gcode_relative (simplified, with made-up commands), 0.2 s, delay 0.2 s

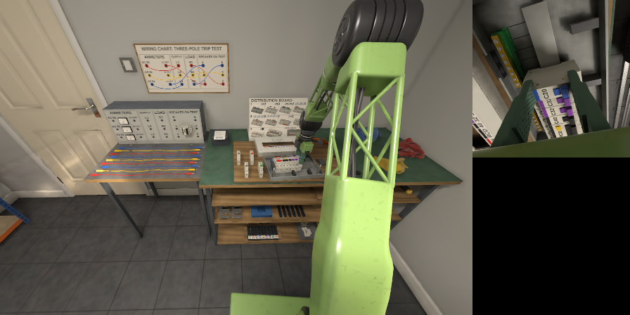R 803 -114 78, 0 0 -100, -99 -16 0, 44. Base. Head 3 38. Camera 26 199 694, 78 4 -62, 6 -100 0

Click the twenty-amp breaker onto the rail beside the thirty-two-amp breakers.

G91 G1 X0.0 Y0.4 Z-5.5 A0.0 B0.0 C0.0 S29.2
